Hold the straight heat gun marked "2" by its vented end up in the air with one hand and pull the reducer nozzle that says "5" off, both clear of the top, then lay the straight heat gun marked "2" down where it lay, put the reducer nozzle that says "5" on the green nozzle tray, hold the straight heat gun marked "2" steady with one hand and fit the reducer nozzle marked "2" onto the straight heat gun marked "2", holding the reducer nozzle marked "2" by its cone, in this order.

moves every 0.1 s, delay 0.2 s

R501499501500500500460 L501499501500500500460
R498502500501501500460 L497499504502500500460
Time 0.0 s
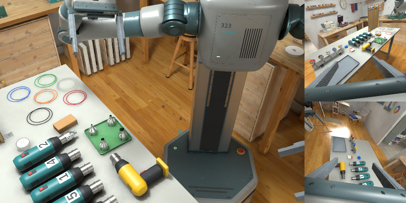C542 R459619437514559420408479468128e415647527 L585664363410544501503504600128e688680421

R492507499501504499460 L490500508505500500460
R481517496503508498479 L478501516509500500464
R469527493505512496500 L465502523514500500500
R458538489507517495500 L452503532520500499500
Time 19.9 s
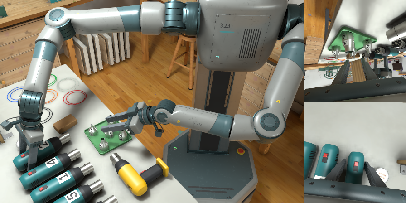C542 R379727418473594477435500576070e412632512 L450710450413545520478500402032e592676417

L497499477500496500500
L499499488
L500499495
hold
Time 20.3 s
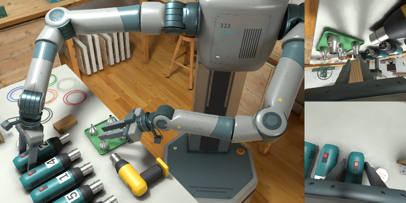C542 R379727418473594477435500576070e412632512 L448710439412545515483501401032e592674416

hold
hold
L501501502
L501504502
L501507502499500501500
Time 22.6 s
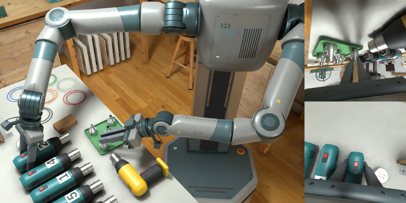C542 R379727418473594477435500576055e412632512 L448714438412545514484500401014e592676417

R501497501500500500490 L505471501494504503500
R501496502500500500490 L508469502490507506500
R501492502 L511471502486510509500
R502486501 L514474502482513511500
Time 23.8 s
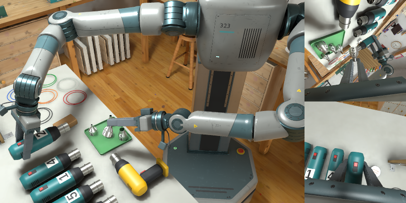C542 R383706417473594477435500576055e413637517 L460692439407526527462439431014e604655403

R553475482501503500500 L524494503477511517500
R557481481501503500500 L525497502477511518500
R559487480500503499500 L526498502477510518500
R559491481500503499500 L526498502477510519500
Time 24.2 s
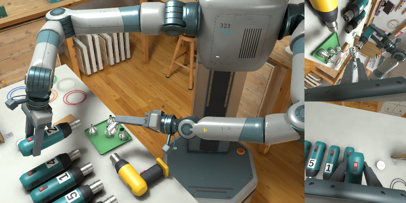C542 R400697411472593478438500578055e412629510 L468690439407516534469415456014e611656401

R555494483e504464462 L525499503478509519500
R550496485501502499500e506466461 L523499503479508519500
R541497487e506475467 L518500502482506516500
R532497490 L511501501485505513500
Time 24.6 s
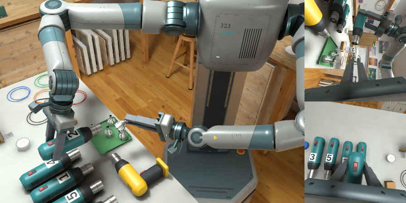C542 R418695404471593479441500581055e413617498 L476689440409506542487402484014e619662401

R522497494 L504501501490503510500
R513497498 L498502502494502506500
R507498500 L496501502497501503500
L495500501
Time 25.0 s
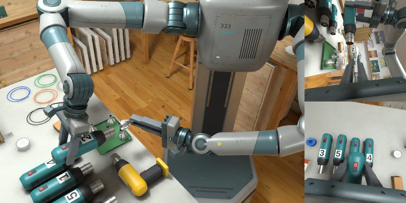C542 R427695401471594480441500581055e414612491 L478690440411500545499400499014e620666402

hold
hold
hold
hold
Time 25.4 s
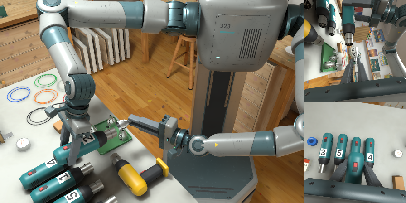C542 R428695401472594480441500581055e415611491 L477691440411500546500400500014e618666403

R501497501501500499500 L501499500
R501497501501500498500
R502497501502500497500 L500499499
R502497501502500497500 L500499499
R502497502502500497500 L499499499
R502497502502500497500 L499499499
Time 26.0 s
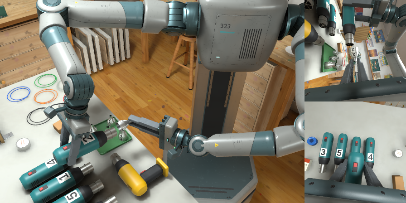C542 R428695401473594481441500581055e415611491 L477691439411500546500400500014e618666403

R502497502502500497500 L499498499
R502497502502500497500 L499498499
R502498501502500497500
L500499500
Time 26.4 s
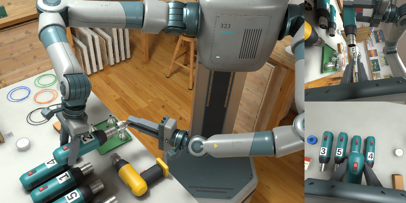C542 R428695401476596483441500581055e415611490 L476691439411500546500400500014e617666403

hold
R501497502
hold
hold
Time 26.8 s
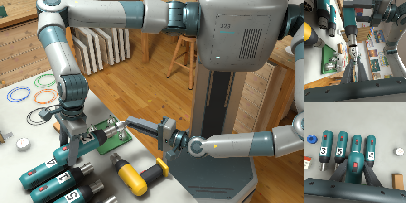C542 R428695401478596484441500581055e415610490 L476691438411500546500400500014e617665403

hold
L500499500499499500500
L499499500499499501500
L497500500499499501500
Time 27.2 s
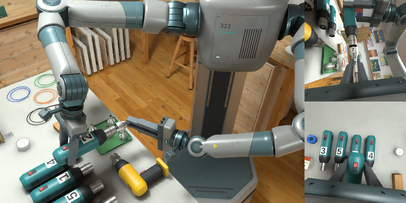C542 R428695401478596484441500581055e415611490 L475691438411500546500400500014e617666403

L497500500499499501500
hold
hold
hold
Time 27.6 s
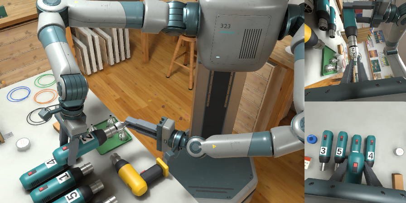C542 R428695401478596484441500581055e415611490 L474691438411500545501400501014e616667403

L500499500
L499499500
L498499499
L497498499
L497498498
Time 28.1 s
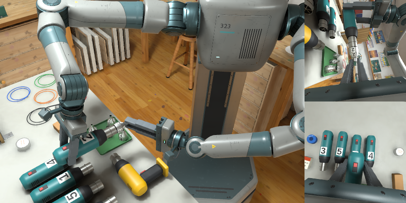C542 R428695401478596484441500581055e415611490 L474691437410500545501400501014e616667404

L497498498
L498499498
L498499499
hold
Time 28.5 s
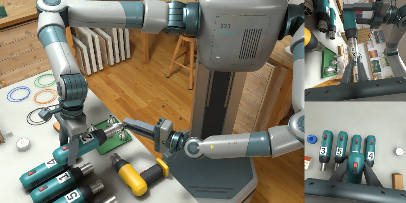C542 R428695401478596484441500581055e415610490 L472691436411500545501400501014e614666404

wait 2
L499498499
L497498498
L494498496
L492499494
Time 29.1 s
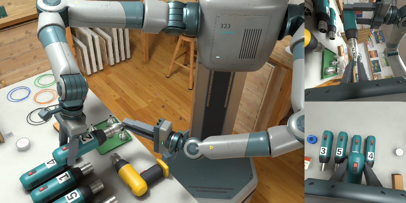C542 R427695401478596484441500581055e415610490 L472691436411500545501400501014e613666404

L491499494
R503498502501501499500 L491499493
R505498503 L490499492
L490499492
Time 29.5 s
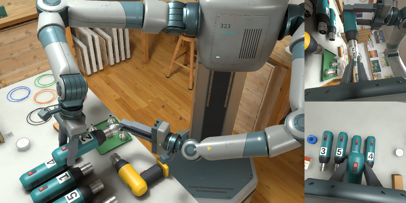C542 R427695400478596483441500580055e415610490 L470691435411500546501400501014e611665404

L492499494
hold
L495498495
L497498497
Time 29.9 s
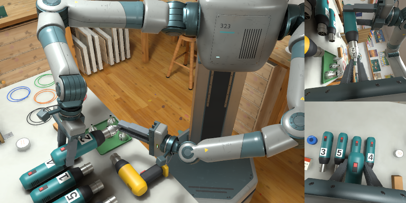C542 R426695400477596483440500580055e415610490 L468692434412499547501400501014e609664405

L501497499
L504497502
L506497503
L506498504
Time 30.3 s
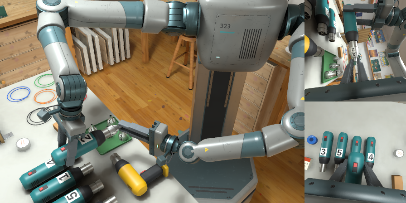C542 R427695400478596484440500580055e415610490 L469691434411500546501400501014e610664404

hold
L503499503
hold
hold
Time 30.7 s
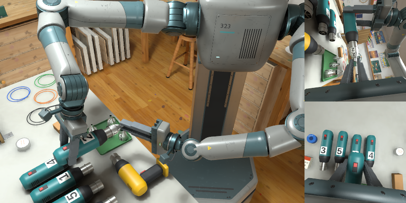C542 R428695401479596485441500581055e415610490 L470691435410500544501400501014e612665404

L502498502500500500526
hold
hold
hold
L502499501
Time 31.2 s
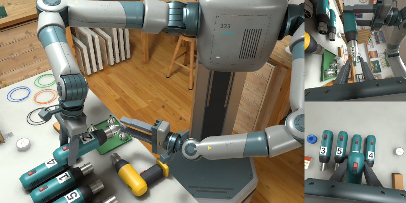C542 R428695401478596485441500581055e415610490 L470691435410500544501400501040e612666404

L505499500
R500497502 L510499499
R495498504 L518497496
R488498506500499499500 L526493492e520491492
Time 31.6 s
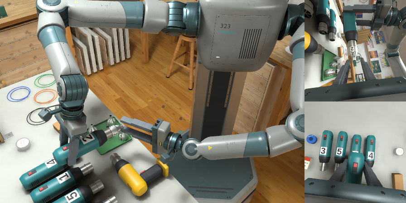C542 R428695401478596485441500581055e415610490 L471691435410500544501400501040e613666404

R477500511 L535488487e529486489
R466500515501498499500 L542483484e536481487
R454502520501498500500 L546479481e541479487
R445502522501498500500 L547476480e542476488
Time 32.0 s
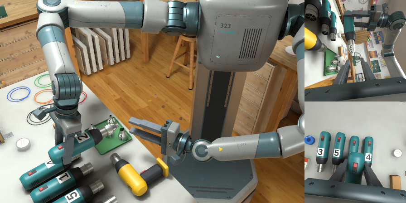C542 R421696404479597484440500580055e413614495 L482688430410500544501400501040e624662400

R441505524500498500500 L542477481500501501500e536476490
R440508524500497499500 L535481484e530479493
R442514524501497500500 L525486489e519486496
R446519521501498500500 L516491494
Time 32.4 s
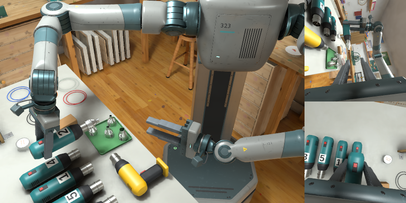C542 R401698411480597484437500578055e412626507 L496681424410500544501400501040e638654397

R456527518501498500500 L509495498
R466533515
R478537511
R487538507
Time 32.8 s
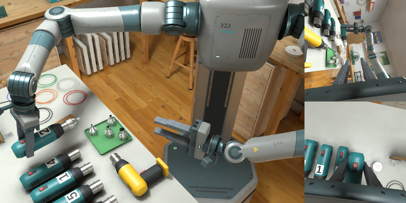C542 R384708417482597484435500576055e412631511 L500679422410500545501400501040e642652396

R495534503
R499530502
R501522501
R502515502
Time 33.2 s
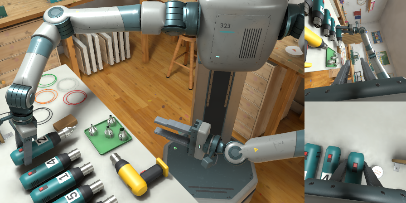C542 R380721418481597484435500576055e412628508 L500679422411499545501400501040e642652396

R502508502
R502503502
R502500502
hold
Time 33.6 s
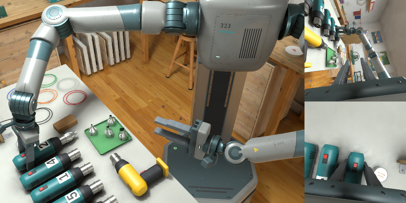C542 R380726418482597484435500576055e412626505 L500679422411499545501400501040e642652396

hold
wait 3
R502498501500500500500
R502500501500500500517
hold
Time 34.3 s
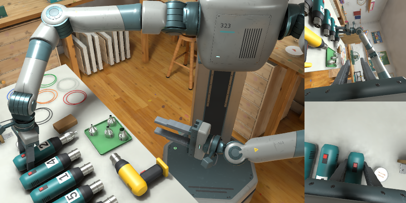C542 R380726418482597484435500576055e412626505 L500679422411499545501400501040e641652396

R501499501500500500500
hold
hold
hold
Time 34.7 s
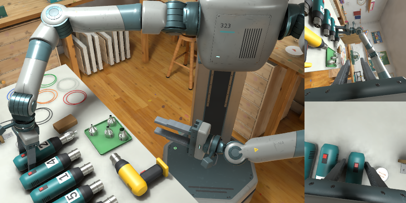C542 R380727418483597485435500576072e412625504 L500679422411499545501400501040e641652396

R501496501
R501491501
R501484501
R502474502
R503465502500500501500
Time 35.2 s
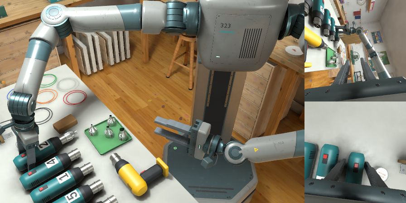C542 R380726418483597485435500576072e412626505 L500679422411499545501400501040e641652396

R507457502499500502500
R510452503497500504500
R515449504495500506500
R517449505494500507500
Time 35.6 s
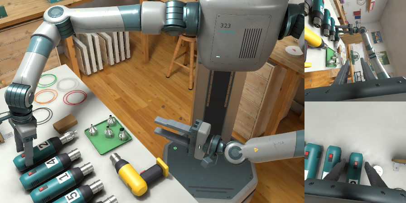C542 R381714418481597484435500576072e412633513 L500679422411499545501400501040e641652396

R516457505495500507500
R512469504497500505500
R507483502
R504492501
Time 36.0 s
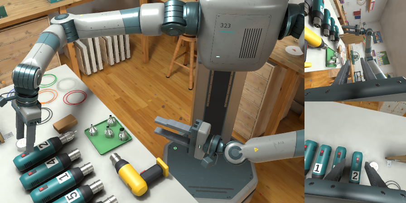C542 R386698420474594477435500576072e414642520 L500679422411499545501400501040e641652396

hold
hold
hold
hold
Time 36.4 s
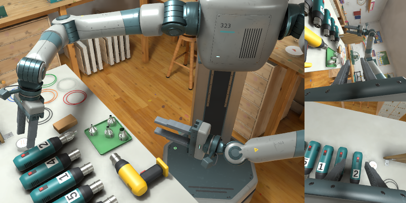C542 R387695420473593477435500576072e414642520 L500679422411499545501400501040e641652396

hold
hold
hold
hold
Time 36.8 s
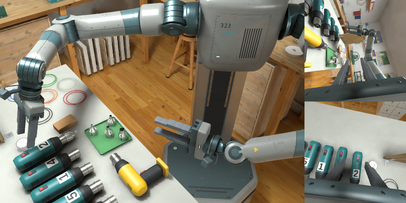C542 R387695420473593477435500576072e414642520 L500679422411499545501400501040e641652396

hold
hold
hold
hold
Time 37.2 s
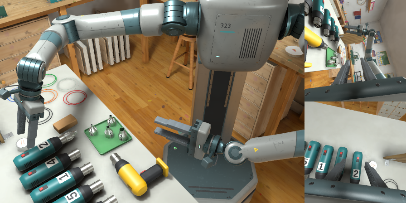C542 R387695420473593477435500576072e414642520 L500679422411499545501400501040e641652396

done
